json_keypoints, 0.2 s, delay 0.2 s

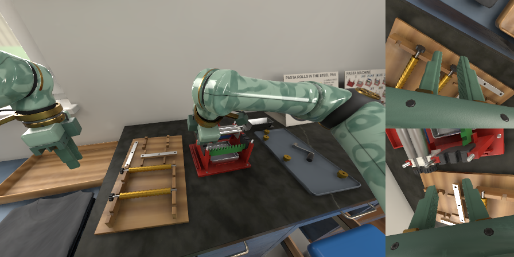R 492 -112 1089, 49 0 -87, -87 3 -49, 34. L 470 241 1083, -3 0 -100, 97 26 -3, 22. Base. Head -12 34. Camera 169 -19 1349, 81 -18 -57, -21 -98 0
{"right": {"points": [432.9, -111.9, 1193.7, 515.3, -112.5, 1102.4, 468.6, -110.8, 1076.0]}, "left": {"points": [473.7, 241.6, 1203.0, 490.0, 246.7, 1082.4, 449.4, 235.9, 1083.8]}, "base": [0.0, 0.0, 0.000], "head": [-0.215, 0.600]}

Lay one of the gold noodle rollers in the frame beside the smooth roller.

{"right": {"points": [421.9, -21.3, 1163.7, 479.0, -22.8, 1054.8, 427.4, -19.6, 1040.8]}, "left": {"points": [474.0, 241.8, 1203.0, 490.1, 246.8, 1082.4, 449.5, 236.0, 1083.8]}, "base": [0.0, 0.2, 0.000]}
